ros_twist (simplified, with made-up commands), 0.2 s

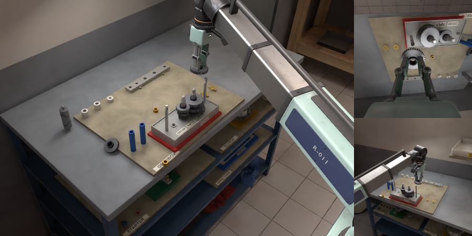R 735 -240 199, 0 7 -100, -2 100 7, 22. Base. Camera 125 540 826, 50 -55 -66, -73 -68 1

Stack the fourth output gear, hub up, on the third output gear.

twist: {linear: {x: -0.083, y: 0.164, z: -0.020}, angular: {x: -0.15, y: 0.00, z: 0.00}}
gripper: {position: 0.012}
cmd_vel: {linear: {x: 0.000, y: 0.000}, angular: {z: 0.00}}
